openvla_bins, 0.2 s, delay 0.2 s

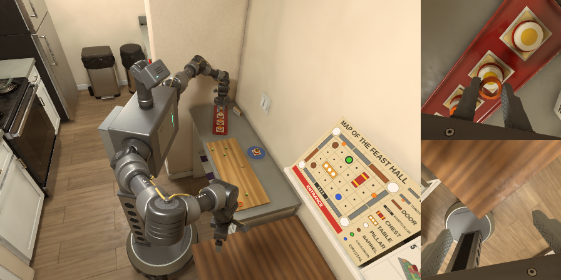R 42 385 986, -4 72 69, -19 67 -72, 110. L 84 -236 1922, -5 72 69, 91 -25 33, 30. Base. Camera 1217, 4 -72 -69

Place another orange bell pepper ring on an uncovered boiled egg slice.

128 128 128 128 128 128 255 128 132 132 128 128 128 66 128 128 128
